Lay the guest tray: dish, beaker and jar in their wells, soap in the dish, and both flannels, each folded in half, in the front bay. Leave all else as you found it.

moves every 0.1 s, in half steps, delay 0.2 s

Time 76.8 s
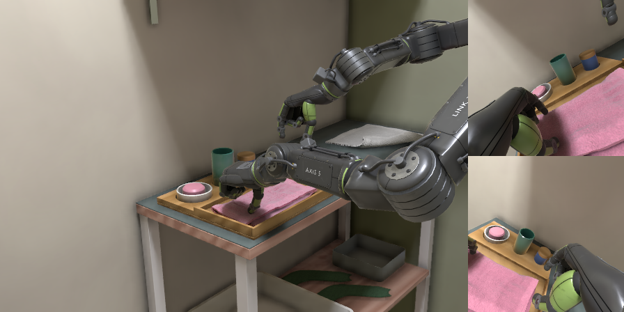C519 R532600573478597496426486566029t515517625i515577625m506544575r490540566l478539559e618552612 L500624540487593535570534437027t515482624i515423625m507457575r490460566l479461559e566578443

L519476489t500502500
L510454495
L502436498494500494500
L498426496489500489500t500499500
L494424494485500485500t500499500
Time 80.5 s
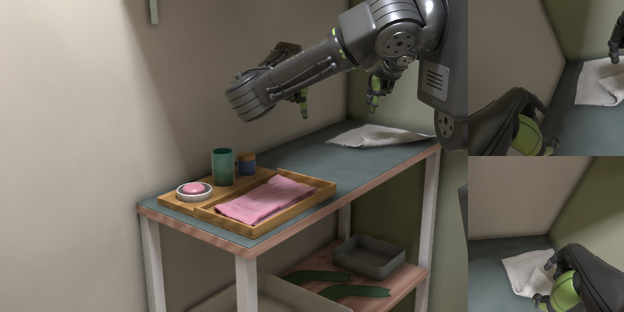C519 R597600645484597515508486599029t515517625i515577625m506544575r490540566l478539559e680552601 L549600646518597512493514401028t515483625i515423625m507457575r490460566l479461559e508566546

B501503486
hold
hold
hold
hold
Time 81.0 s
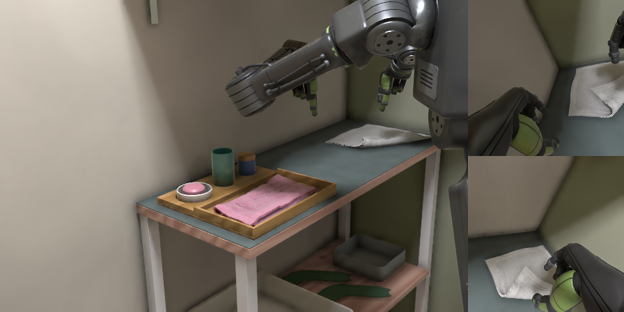C519 R602600647484597516513486598029t515517625i515577625m506544575r490540566l478539559e683552599 L554600650519597512488514402028t515483625i515423625m507457575r490460566l479461559e508566552

R508494504500496498500 L506498504500498500500t500498500i500502500
R516486507498490496500 L514498507498494500500t500495499i500504499m500500499
R529478516496482494500 L527496515498490500500t500499500i500501500
R539472522495476490500 L537496520498486502500t500494499i500505499r500500499
R545466526495472488500 L548496528496482502500t500501500i500499500r499500500
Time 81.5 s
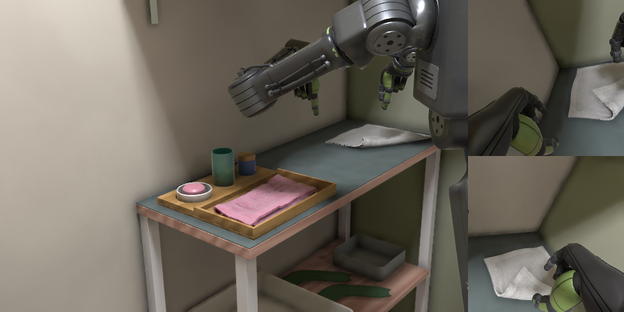C519 R605597649486598514505487599029t515517625i515577625m506544575r490540566l478539559e686550599 L557600652519598511492513401024t515480624i515426625m507457574r490460566l479461559e510567555

R546464528495468488500 L554498533494480500500r499500500
R548466528497468488500 L558500537494478500500m500500501r500500501
R548472528497468488500e534464500 L558506537494478500500
R545476526497468486500 L558510535496476500500
R545480526499468486500 L556514535496476500500
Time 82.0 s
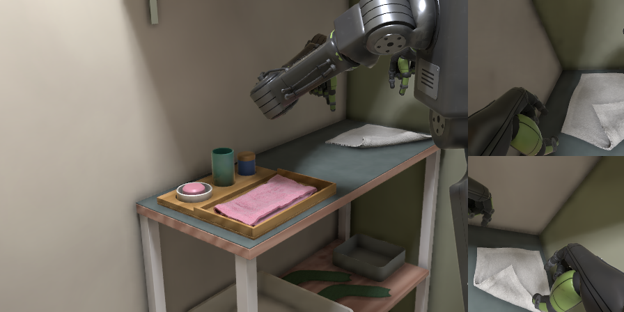C519 R618590657495600507476492597029t515517625i515577625m506544575r490540566l478539559e698541599 L571601661517598509510508401025t515481624i515426625m507457574r490460566l479461559e525572568

R545486526501468486500 L556520535496478500500
R548488528501468488500 L556524537496478498500
R545492526501468488500 L554526533496478498500
R545496524503468486500 L552526531496480500500
R541496522503468488500 L544524528496482500500
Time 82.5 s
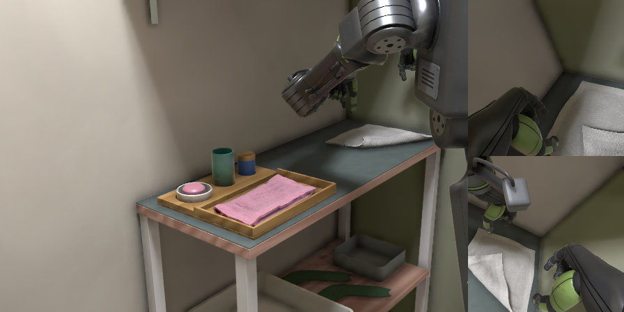C519 R630587665505600507448497585029t515517625i515577625m506544575r490540566l478539559e705536598 L585607671516598508531503405025t515481624i515425625m507457575r490460566l479461559e544574579

R537498520503472490500 L533520520498486498500
R529498514504480492500 L523512513498490498500
R519498509504486494500 L514506507500494500500
L508502504
L502500500
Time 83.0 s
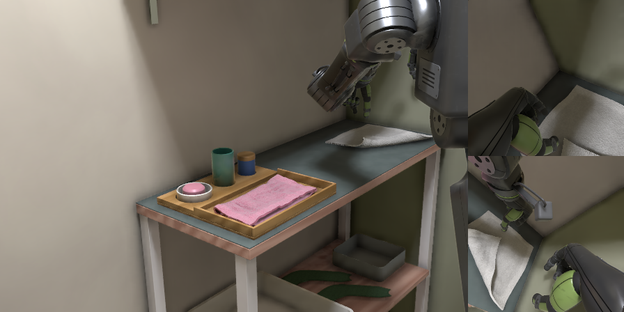C519 R639587670512599512430500571029t515517625i515577625m506544575r490540566l478539559e708535597 L594612677516599507542500409025t515481624i515425625m507457575r490460566l479461559e556572584

hold
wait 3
L498498498
L496498498
hold
hold
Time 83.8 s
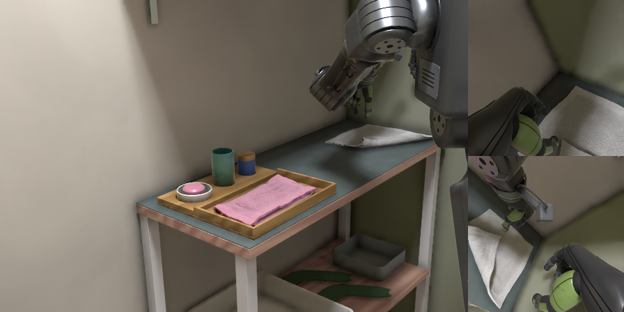C519 R639587670512598512429500571029t515517625i515577625m506544575r490540566l478539559e708535597 L594612677516598508542500409025t515481624i515425625m507457575r490460566l479461559e557572584

hold
L500512498
L500530500
L498550500
L498558500
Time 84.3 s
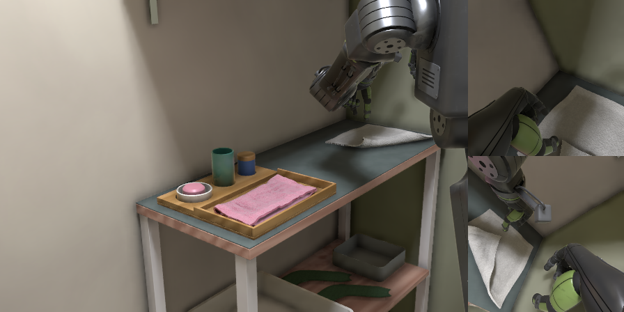C519 R639587670512598512429500571029t515517625i515577625m506544575r490540566l478539559e708535597 L594616678516598508542500409025t515481624i515425625m507457575r490460566l479461559e557573584

L498552498e512506499
L501538490
L505520472
L511504451
L513498441
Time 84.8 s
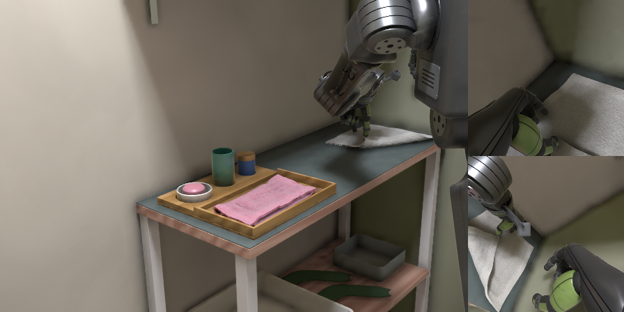C519 R639587671512598512429500571029t515517625i515577625m506544575r490540566l478539559e708536597 L594628676515599508542500409025t515481624i515425625m507457575r490460566l479461559e558577581

L513498441
L515498441
L515498443
R498498498 L515498441498500500500e483516477
R498498498 L515498443
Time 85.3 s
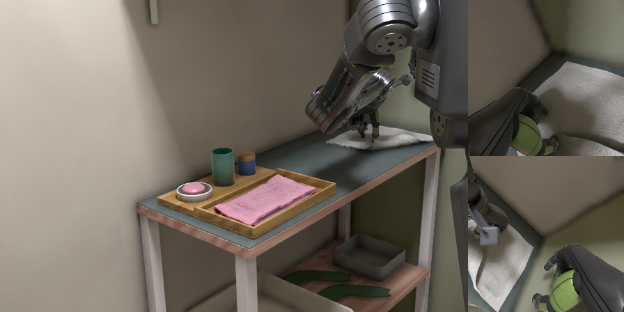C519 R639587670512598512429500571029t515517625i515577625m506544575r490540566l478539559e708536597 L598628660516598508542501409025t515481624i515425625m507457575r490460566l479461559e552584573

R494506502 L515498443t500500501
R490518507e480506507 L515498441
R481536513e468512510 L515498441
R473550521 L513498441t500501500
R469562526 L513500443
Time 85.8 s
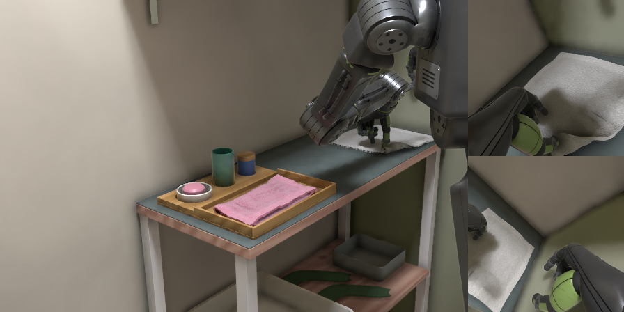C519 R637591672512599512429500571029t515517625i515577625m506544575r490540566l478539559e704537598 L602628645516598508542500409024t515480625i515425625m507457575r490460566l479461559e549589566

R466568530 L515498443
R467564528 L515498443e495510478
R471556524502498500500 L513492447e493506482
R479540517 L508470468e496500498
R486526509 L502448492e501492516
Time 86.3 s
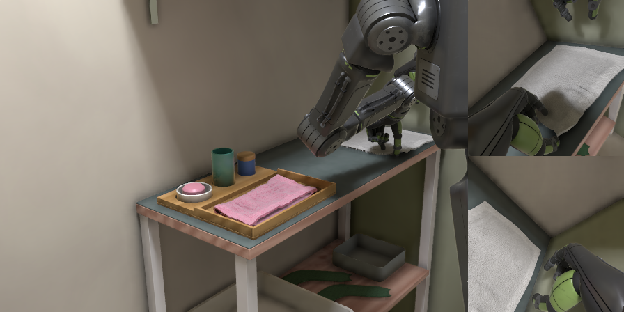C519 R629608680512599512429501570029t515517625i515577625m506544575r490540566l478539559e688546600 L606627631516598508542500409025t515481625i515425625m507457575r490460566l479461559e547593559

R496510504 L498444506e503486522
L499456510t500502500i500498501e503488520
L495476510500496498500e501492512
R500496496 L489486515502490494500
L479488525505484490500
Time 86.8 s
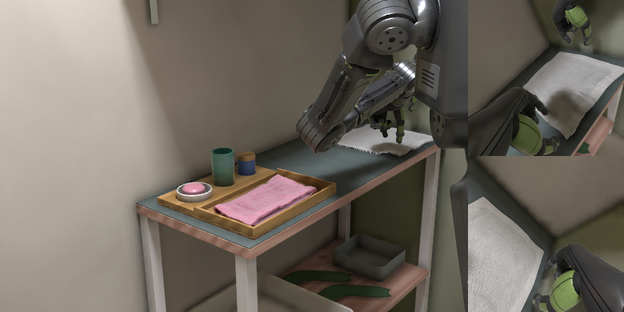C519 R627612682512598512429500570029t515517625i515577625m506544575r490540566l478539559e683548600 L605617631516598508543500410027t515482625i515424626m507457575r490460566l479461559e547591563

L472486534509480485500
L466484542511474483500
L464482544511472483500
L466482542511474485500
L470484538511476487500
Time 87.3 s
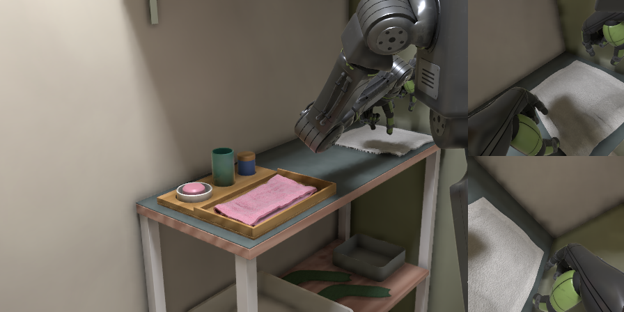C519 R627612682512598512429500570029t515517625i515577625m506544575r490540566l478539559e683548600 L598613641526595519560499420028t515483625i515423626m507457575r490460566l479461559e546591562

L479488527509482489500
L487490517506488494500
L492494508504494498500
L498496502
hold
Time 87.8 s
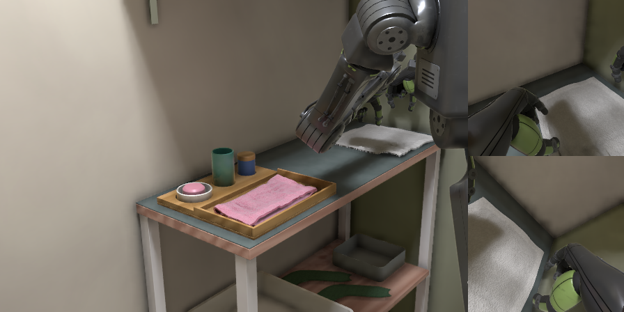C519 R627612682512598512429500570029t515517625i515577625m506544575r490540566l478539559e683548600 L593610649530591529571499430028t515483625i515423626m507457575r490460566l479461559e546591562

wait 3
R502496496 L502498498
hold
hold
R502498498
hold
R502500496 L502500498
R502512496 L502512498
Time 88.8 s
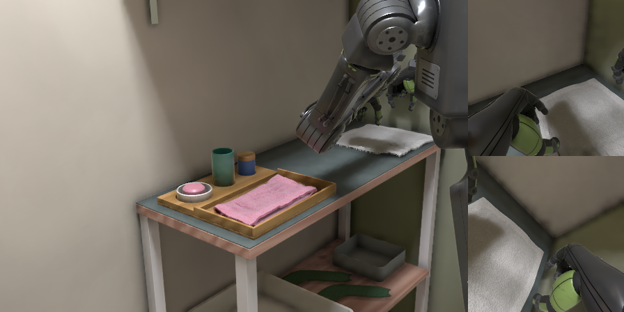C519 R627612682512598512429500570029t515517625i515577625m506544575r490540566l478539559e683548600 L593610649530591530571499430028t515483625i515423626m507457575r490460566l479461559e547591562

R502528498 L500530498e496502496
R502552498 L500552500
R504566498 L498566500
R504560498 L500560498
R502544498500502500500 L500544498
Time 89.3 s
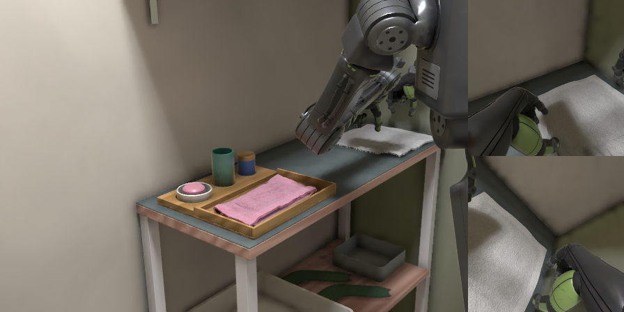C519 R627621682512599512429500570029t515517625i515577625m506544575r490540566l478539559e679554599 L593619649530591530571499430028t515483625i515423626m507457575r490460566l479461559e546593559

R502532496 L500532498
R502522496 L500522498
R502510496 L502512498
hold
R502500496
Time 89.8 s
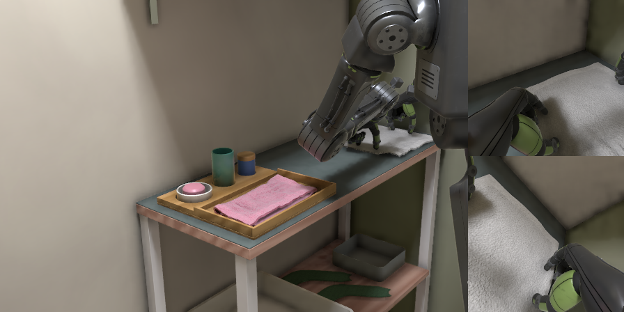C519 R628631682512599512429501571029t514516625i515577625m506544575r490540566l478539559e671557597 L593629649530591530571500430028t515483625i515423626m507457575r490460566l479461559e547594557

Rt501500500
Lt500500499i499500499
R502502496
Rt501506500i500495500 Lt500494500i500505500
Rt501505500 Lt500495500i500504500
Ri500495500
Rt501506500i500494500 Lt500495500i500506500
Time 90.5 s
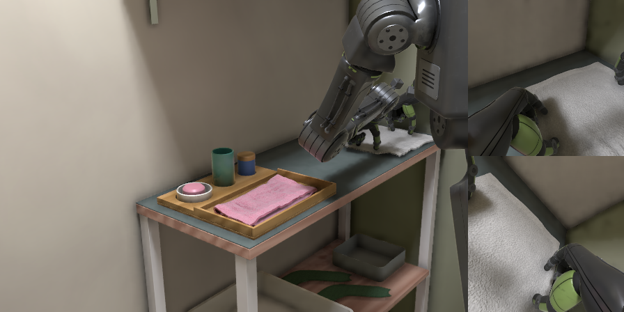C519 R628631682513598512429501571027t514517625i515575626m506544575r490540566l478539559e670557596 L593629649530590530571500430027t515482625i515424626m507457575r490460566l479461559e547594557

Ri500494500 Li500505500
Ri500494500
Rt500501499i500493499 Lt500494500i500507500
Ri500492499
Lt500494499i500502499
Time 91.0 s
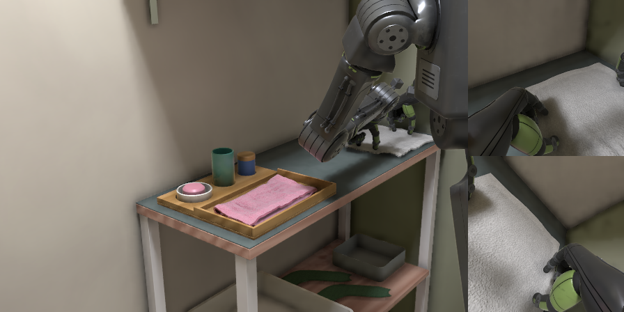C519 R628631682513598512429501571025t514518625i515571626m506544575r490540566l478539559e670557596 L593629649530590530571500430024t515480625i515425626m507457575r490460566l479461559e547594557

R502502496t501501500i501494500 Lt499493499i500502499
Rt501501500i501494500
Ri501493500 Li500501500
Ri501492499 Lt499495500
Rt501507500i501491498m500500499l501500500
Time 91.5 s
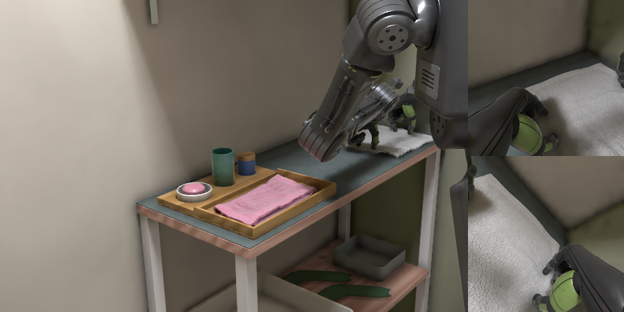C519 R628631682513598512429500571024t514516624i515567626m506544575r490540566l478539559e670558596 L593629649530590530571500430020t516476625i515425626m507457575r490460566l479461559e547594557

Rt501515498i502484495m500500497r500501498l501500498 Lt499495500
Rt502523496i503479493r500500497 Lt499493499
Rt502523495i503481493m500500497l501500497
Rt502518496m500500497r500500497 Lt499496499
Rt502515496i501492497m500500497r500500497l501500498 Lt500491498i501509499m500500499r500500499
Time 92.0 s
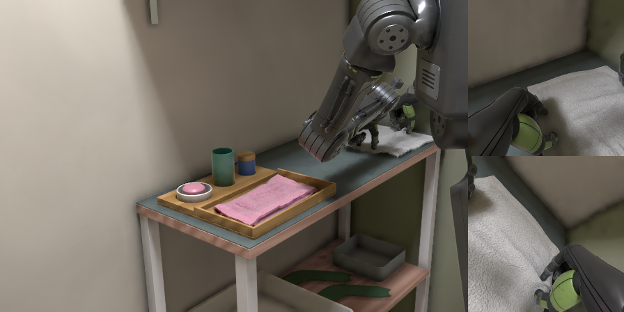C519 R628632682513598512429501571003t514528623i518548621m507544572r490540563l479539557e670558596 L593629649530590530571500430018t516473625i515424626m507457575r490460566l479461559e548594557

Rm500500497l500500498 Lt501484496i502517497m500500497r500500497l500500497
Rt503515496i502490496m500500497r500500497l500500498 Lt501479493i502522494l501500497
Rt503516496i502489496m500500497l500500498 Lt501482494i502518495m500500497r500500497
Rt503517496i502488496m500500497r500501497l500501498 Lt500488496i501511497m500500497r500500497l501499498
Rm500500497l500501498 Lm500500497r500500497l500500498
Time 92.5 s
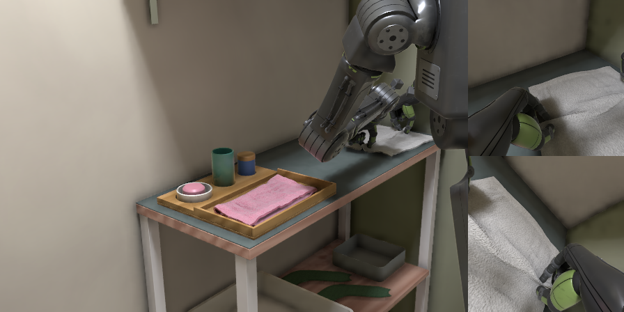C519 R628632682513599512429501571001t514531623i518548622m507544567r491540559l479539554e670558596 L593630649530591530571500430000t517459621i517441622m507457572r490460563l479461557e548595557

Rt503518495i502487495m500500497 Li501509497m500500497r500500497l500500498
R502500496t503519494i502486494m500501498r499501499l500501499 L500496498t500488496i501511497m500500497r500500497l500500498
R502490496t503520494l500501499 L500486500m500500497l500499498
R504478496i503486494 L500474500t501487495i502511496m500500497r500499497l500499498
R504458496t503521493i503485493r500501499l500501499 L500458500t501486495i502512496m500500497l500499498e493488514
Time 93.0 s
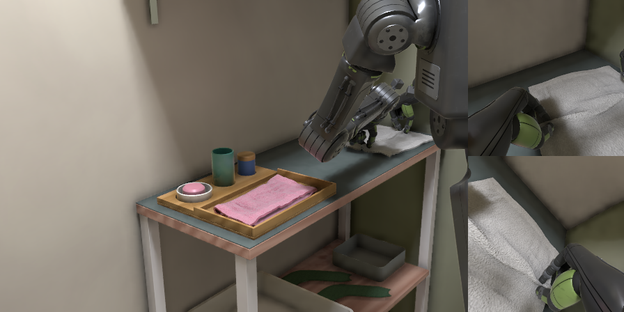C519 R627631682513599512429501571001t514530624i518546623m507545563r490541557l478541552e671557597 L593629649530591530571499430000t516458622i516441623m507457567r490460559l479460553e547594557

R504440494t503522493 L502442498
R504426492i503485493r500502499e543462516 L502426498m500499498r500499499l500499499
R502416492e537454514 L502418498t501486494i502514495
R500408494t503523493e529452512 L500410500r499499499
R500408494i503485493 L500410500r499499499
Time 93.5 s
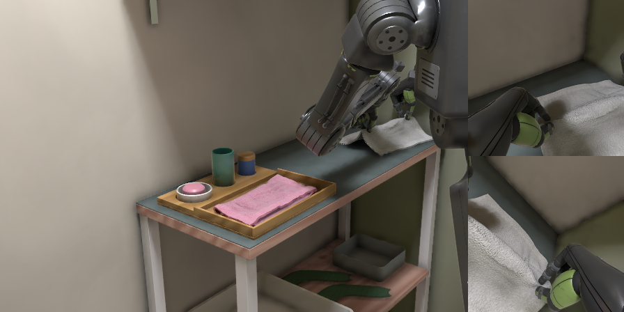C519 R628615682513598512429500571001t514529625i518545624m507545563r490543556l478542551e683549600 L593613649530591530571500430000t516457623i516441624m507456563r490459557l478458551e546591562

R500414494 L502414498
R500424496t503526492i503483491 L502424498r500499499
R500442496t503527492 L502442500
R500460496 L500462500
R500480496i503482491 L500482498
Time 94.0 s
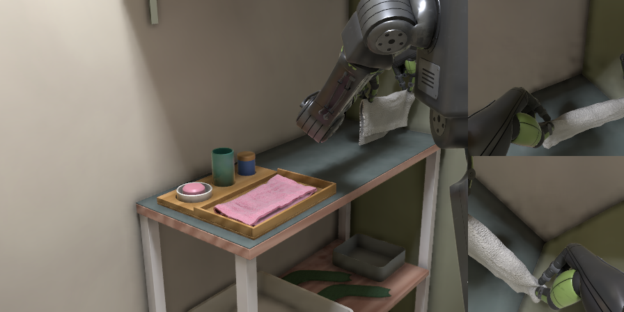C519 R628595681513598512429500571001t514529625i518546624m507545563r490543556l478542551e688539601 L593593650530591530571499430000t516457623i516441624m507456563r490457556l478458551e548586570

L500492498
Rt503526491
Rt503527491
hold
hold
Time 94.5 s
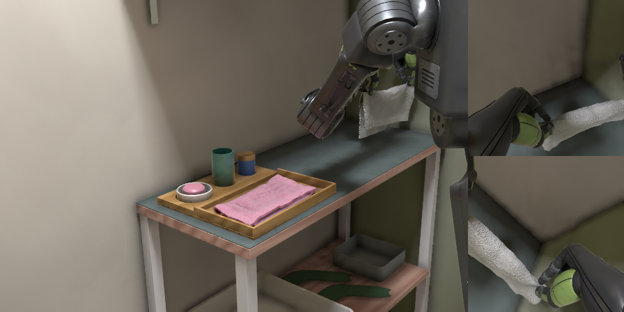C519 R628592681512599512429500571001t514530625i518546624m507545563r490543556l478542551e688538602 L593590650530591530571499430000t516457623i516441624m507456563r490457556l478458551e548585571

hold
B499500504
B497501514
B494501526
B491501538
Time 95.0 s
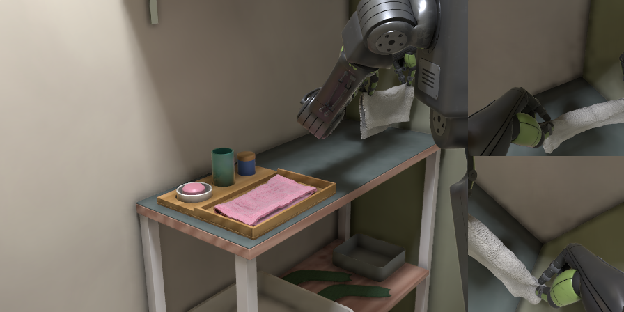C519 R625593681512599512428500570001t514530625i518546624m507545563r490543556l478542551e687538602 L591591649530591530572499431000t516457623i516441624m507456563r490457556l478458551e547585569

B488502547
B486502557
L500498496 B485502564
B484502571
B482502576
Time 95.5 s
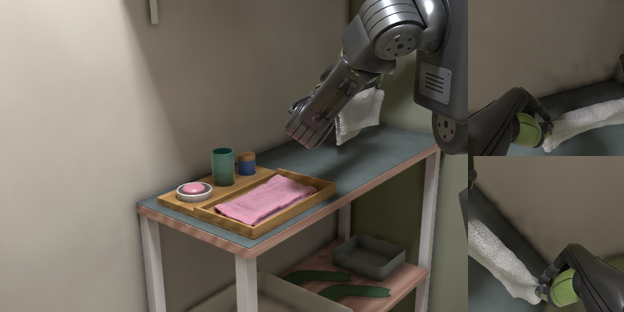C519 R593592671510599514417500555001t514530625i518546624m507545563r490543556l478542551e669538606 L565590633524591535584499446000t516457622i516441624m507456563r490457556l478458551e537585547

B481502578
B481502579
Lt502486494 B482502577
B482502575
B483502572
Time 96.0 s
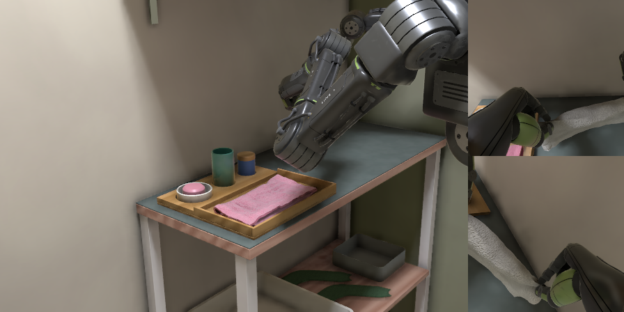C519 R548592645506598516404501529001t515530626i518546624m507545563r490543556l478542551e640538604 L533590601513590541596499472000t515457622i516441624m507456563r490457556l478458551e531585510

B485502565
B487502556
B489502548
B491501538
B493501528
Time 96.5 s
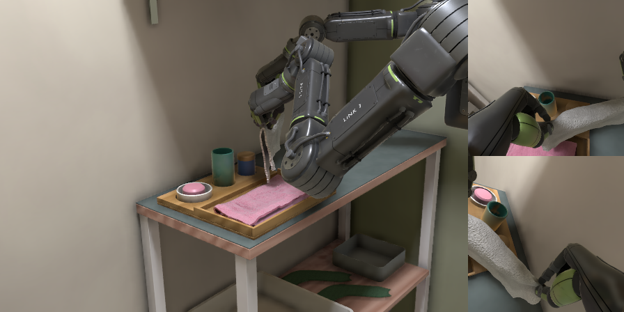C519 R519592616502598517400501506001t515530626i518546624m507545563r490543556l478542551e617538597 L514590569503590542600499495000t515457622i516441624m507456563r490457556l478458551e533585480

B496501516
hold
R502498502
hold
hold
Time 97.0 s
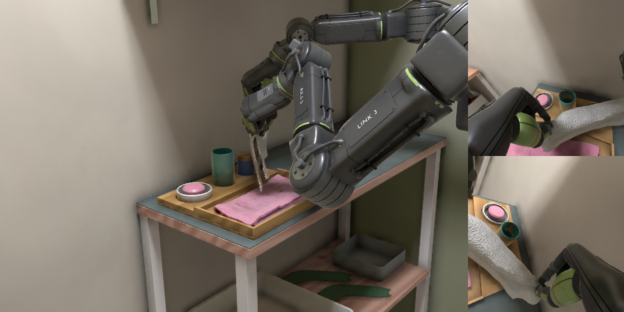C519 R513593608501598517400501500001t515530626i518546624m507545563r490543556l478542551e612538594 L511591561500591542600499501000t515457622i516441624m507456563r490457556l478458551e535585473

hold
hold
hold
hold
hold
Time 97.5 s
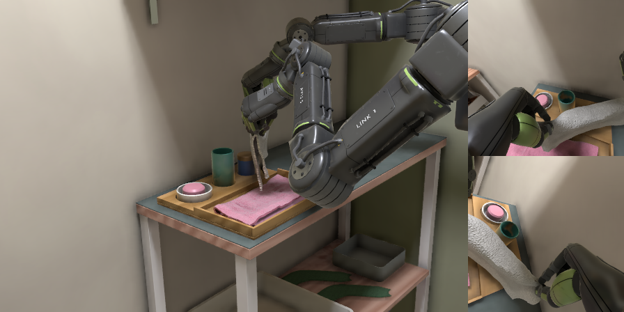C519 R513592608500598517400500500001t515530626i518546624m507545563r490543556l478542551e613538594 L511590561500591542600499500000t515457622i516441624m507456563r490457556l478458551e535585473

R511498485500504500500 L505498488500504500500
R522500471500510500500 L509498476500510500500
R537500450500516500500 L514498457500518500500
R551500433500522500500 L517500443500524500500
R558500423500526500500 L520500433500530500500
R560502417500528500500 L522502425500532500500
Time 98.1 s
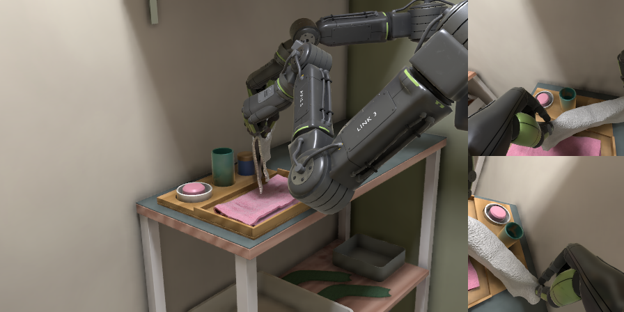C519 R519593601502599517400500509001t515530626i518546624m507545563r490543556l478542551e619537599 L513591555504591542600499491000t515457622i516441624m507456563r490457556l478458551e534587463

R560504415500528498500e508500506 L522502423500532500500e490488394
R560504417500528498500e498504498 L522502425500532500500
R560504417500530498500e492506494 L522500427500534500500
R562504417498530498500e483508489 L524502427500534500500
R562504417498528498500 L524502425500534500500
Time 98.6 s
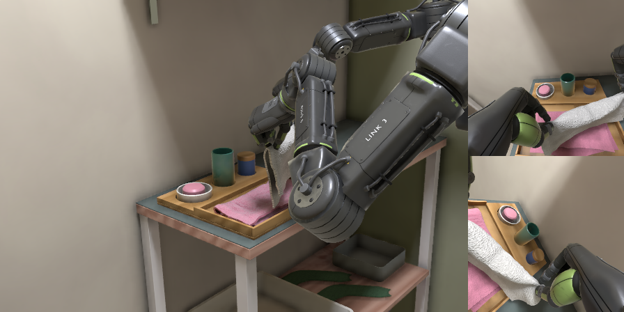C519 R534593579505598517406499534001t515530626i518546624m507545563r490543556l478542551e622538601 L519592535516591539593500463000t516457622i516441624m507456563r490457556l478458551e532583435

R562504417500528498500 L522502427500532498500
R562504417500528498500 L521510435500530498500t501485494
R560506419500528498500 L517524447500524498500
R549518433500524498500e462524464 L510540469498514498500
R537534452498518496500 L503552490498506498500
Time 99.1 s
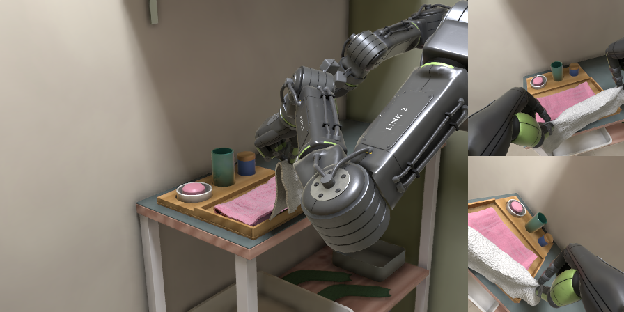C519 R550594557509599514418499557001t514530625i518546624m507545563r490543556l478542551e614543595 L524594516527591533578500437000t516457623i516441624m507456563r490457556l478458551e534568408

R519550477498510494500 L500558502498502496500
R506562494498504494500 L498560504498500496500
R500564502496500496500 L494556508496500496500
R496562504496500496500 L489552513496500496500
R485554515496500496500e504518496 L473536527496500496500
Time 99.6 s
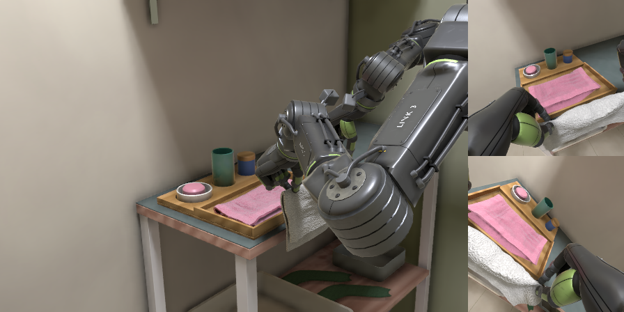C519 R556606549514598512425503566001t514530626i518546624m507545563r490543556l478542551e612552590 L525609514531590529575496434000t516457623i516441624m507456563r490457556l478458551e538572408

R471542526494500494500e500506498 L458520538494500496500
R458526540494500494500e498498500 L450510545494500494500
R450514547494500494500e494496496 L450508545494500494500
R448506547494500494500e492494494 L454506542494500494500
R450504547494500494500e488492493 L456504540496500494500
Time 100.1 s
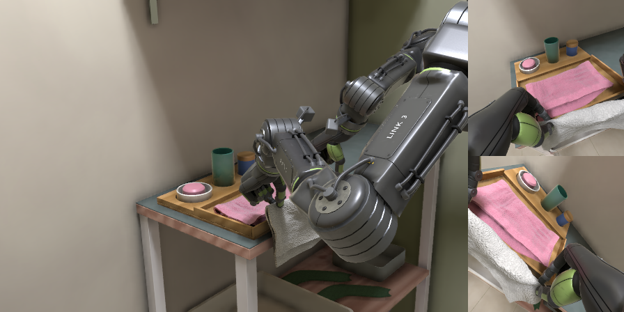C519 R549619555519598507426510566001t514530626i518546624m507545563r490543556l478542551e612554589 L515617522536590525574489434000t516457623i516441624m507456563r490457556l478458551e534579422

R452506545494500494500e485494489 L456504540496498494500
R452506543494500496500e481494485 L456506540494498496500
R452506543494500496500 L458506540496500496500
R456506542496500496500 L462508536496500496500
R460506538496500496500 L464506534496500496500
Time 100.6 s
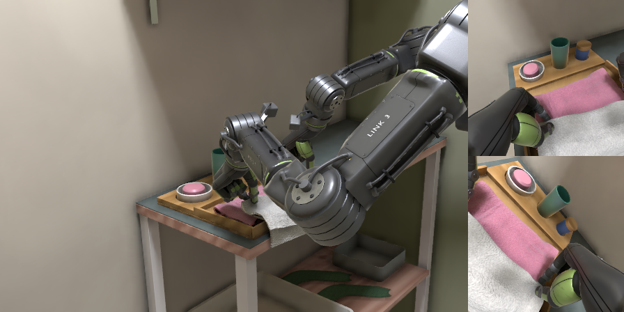C519 R535621567525597501427518565001t514530626i518546624m507545563r490543556l478542551e608552586 L502619534541589520573481435000t516457623i516441624m507456563r490457556l478458551e528580438

R466508532496500496500 L470508530
R468510530 L471508528498500498500
R468510530498500498500 L471508528498498498500
R471508528498500498500 L473506525498498498500
R479506523498500498500 L479506521498500498500
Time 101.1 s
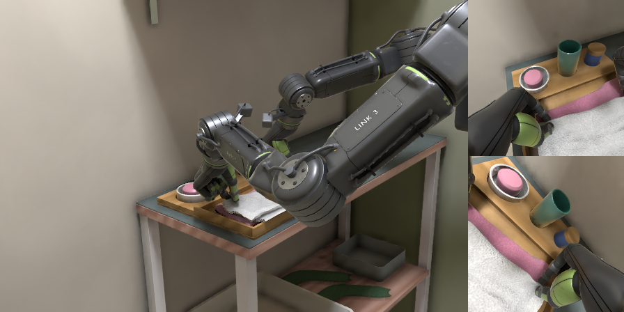C519 R525624576529596498428524565001t514530626i518546624m507545563r490543556l478542551e602553580 L494622541544588517572476435000t516457623i516441624m507456563r490457556l478458551e526580449

R489500513 L489502511
R498498504
hold
L504496500
hold
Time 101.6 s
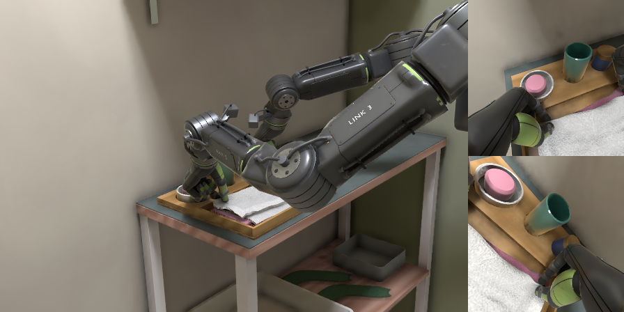C519 R520626581531595496428526564001t514530626i518546624m507545563r490543556l478542551e598553573 L489624546546587516572474435000t516457623i516441624m507456563r490457556l478458551e525578456

hold
hold
R504498502
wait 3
R504496500t503525492i503485493r500500501l500499501 Lt501488495i502513496r500500501
Rt502514495i500499498m500499505r500499502l501498503 L502496500t500498499i501505499m500500502r500501504l501501503
R502494500t501502498i498517502m500498508r500499505l501498506 Lt499511501i499496501m499501508r500502508l501502507
Rt501498499i498520502m500499507r500498505 L502494500t499515501i499492501m499501510r500501506l500502505
R504494500t501495500i498520501m500500506l500499503 Lt499515501i499491501
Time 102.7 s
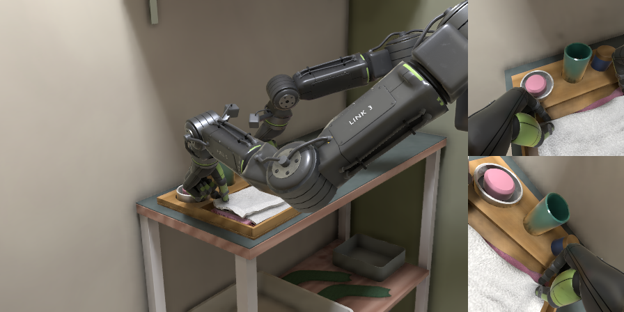C519 R520626581531595496428526564001t514530625i517548624m507544566r490543557l478541552e598553573 L489624546546587516572474435000t516459623i516441624m507456564r490458558l479459553e525578456

R504492500t500496500i499509500m500500502r500500502l500500502 L502492500m500500505r500500502l500500502
R502482500t500487500i499513500m500500502r500500502l500500502 L502482502t500513500i500488500r500500502
R500470502t500489500m500500502 L500470502i500490500r500500502
R502462502500500502500r500500502l500500502 L500460502500500502500l500500501
R506456500502500504500i500502500r500500502e505476520 L504456500502500504500t500503500r500501501
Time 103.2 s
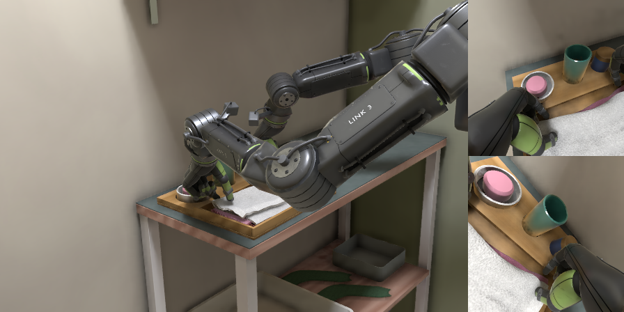C519 R519623581531595496428526564020t515523624i515572626m507544573r490541563l478540558e598551574 L488621546546587516572474436021t515478624i515428625m506457574r490459564l478460558e524577456

R514452491509500510500 L514452491509500510500
R525448481515500515500r500499501 L523448481513500515500
R535444472519500521500r500499501 L533442472519500521500
R540440470521500525500 L536438470523500525500l501501501
R538440470521500525500 L538440470523500525500
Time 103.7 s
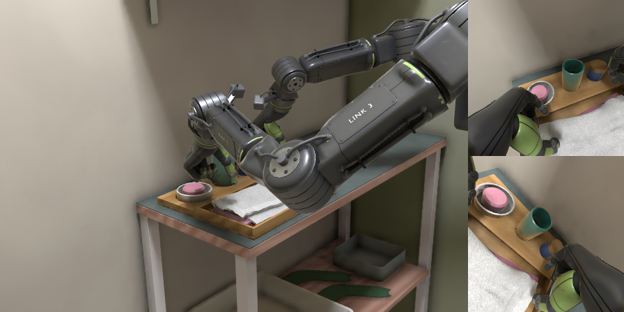C519 R522611579522597504426514566028t515517624i515577626m507544574r490541565l478540559e604545585 L491609544538590523574486434029t515484624i515423625m506457575r490460566l478460559e524577446

R533448472519500521500 L535446474519500521500
R525460479515500515500e507482512 L525460481515500515500
R517474485511500509500e502484506 L515474489511502511500
R510488493 L510486495
R504494498500500502500
